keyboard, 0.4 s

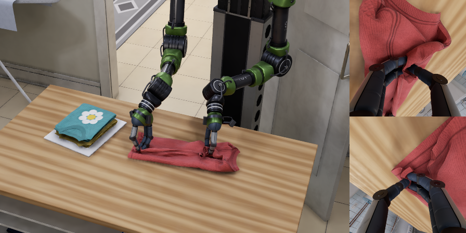R -123 1258 1557, -10 91 -40, 76 33 56, 0, tips 0 -4 146, 12 8 146, -12 8 146. L 149 1256 1532, -9 91 -40, 8 -39 -92, 0, tips 0 6 141, 12 -8 144, -12 -8 145. Base. Camera 1293, 1 58 81, 100 -1 0

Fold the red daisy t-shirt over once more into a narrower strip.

R> r4 z44 thumb 0 -53 17 index 0 41 10 middle 0 42 11 L> d1 r5 z45 thumb 0 42 14 index 0 -35 9 middle 0 -36 9
